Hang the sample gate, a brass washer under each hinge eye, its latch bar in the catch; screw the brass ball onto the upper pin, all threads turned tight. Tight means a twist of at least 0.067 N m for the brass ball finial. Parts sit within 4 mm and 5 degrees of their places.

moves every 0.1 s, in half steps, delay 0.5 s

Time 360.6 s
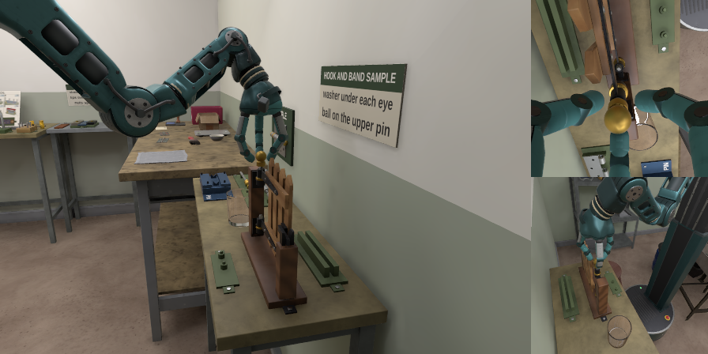C517 R496542444500600500411500545033t500476652i521512653m478513653e434513415

R530498526
R490502545m503498499
R463502514
R465500467
R507500461t500501500
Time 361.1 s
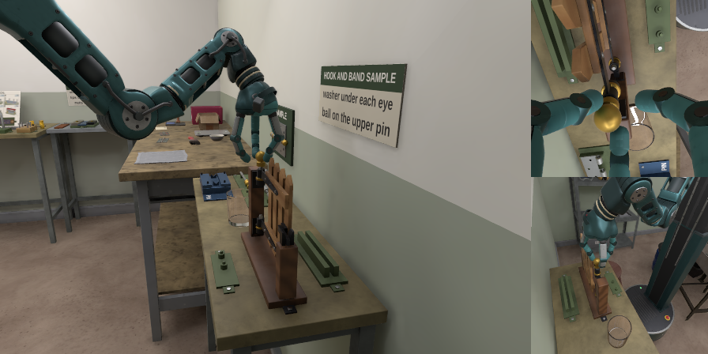C517 R493542443500600500410500544034t500475653i521512653m476514653e433514414

R545500488
R530498526
R490502545
R463502514
R465500467
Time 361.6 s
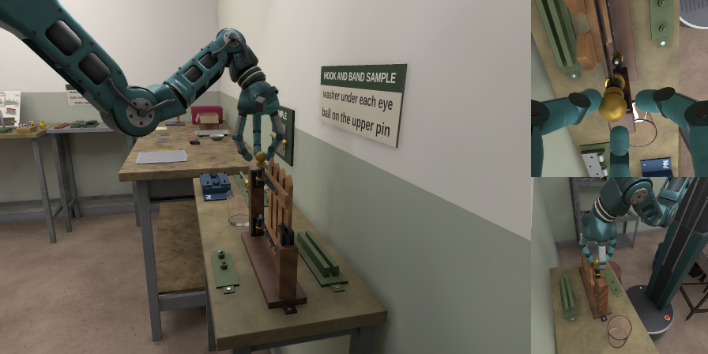C517 R491542445501600500411501545034t500473653i522512653m479512653e431516414

R507500461
R545502488
R530500526
R490502545
R463500512
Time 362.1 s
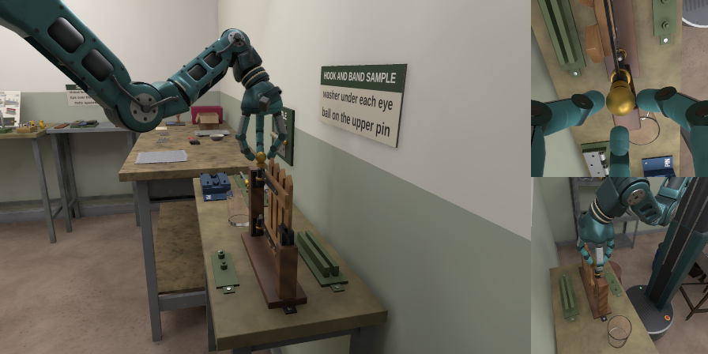C517 R492543448500600500410500545033t500475653i522513653m479512653e432514416

R465500469
R507500463
R544500483
R528498523
R490500545
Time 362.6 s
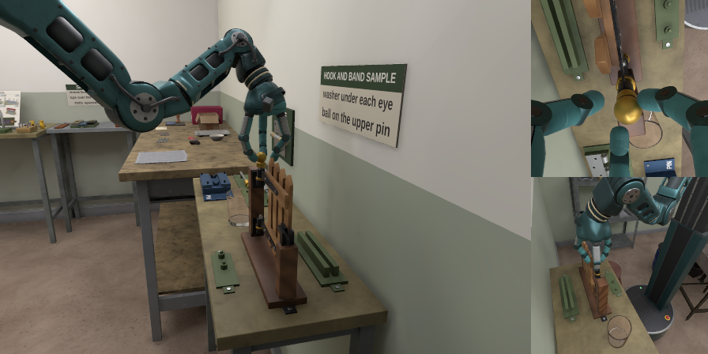C517 R493543448500600500410500544033t500476653i523513653m479512653e432514416

R465502514
R466500472
R507500463
R542500483
R527498521
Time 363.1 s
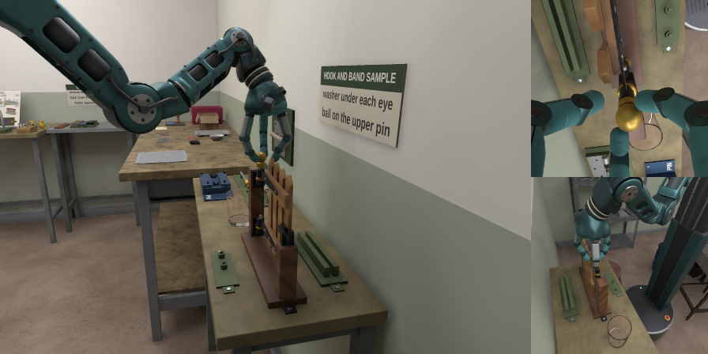C517 R495543446500600500411500545033t500476653i522513653m479512653e433513416

R490500543
R465502514
R462502475
R488502474
R513502494
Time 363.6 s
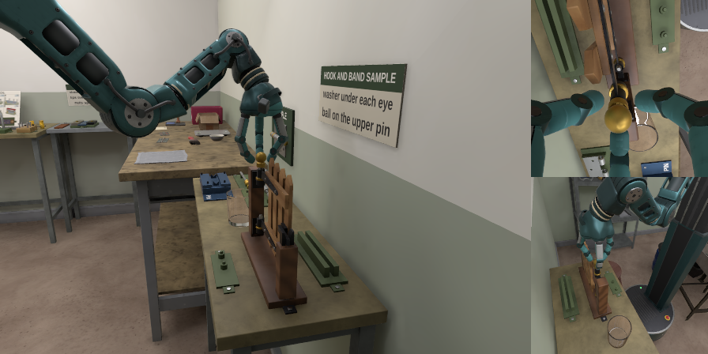C517 R495543444500600500411500545033t500476653i521512653m478513653e434513415

R519498505t500503499
hold
hold
hold
hold
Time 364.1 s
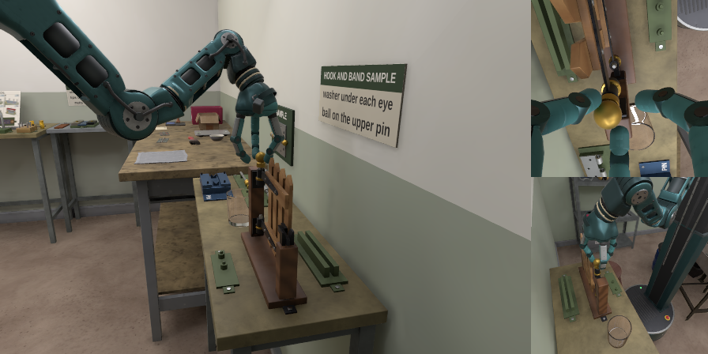C517 R491543445501600500410501545033t500473653i521512653m479512653e430516413

hold
R501498496
hold
R500500498
hold
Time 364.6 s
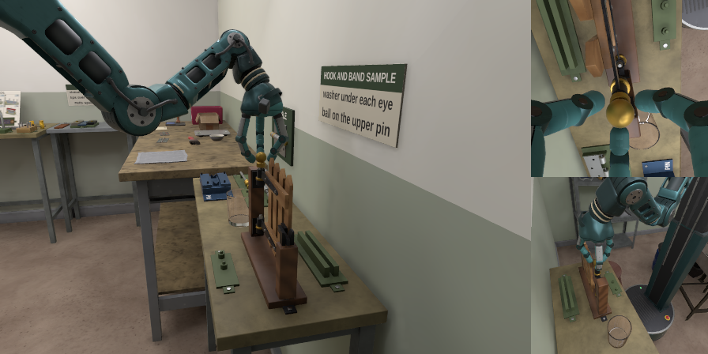C517 R493543446500600500411500545032t500476652i521512653m479512653e432514414

hold
hold
R500500500500458500500t500505500i495497500m505497500
R500500500500424500500t500511500i490494500m509495500
R500500498500444498500t500507497i491495496m509495496
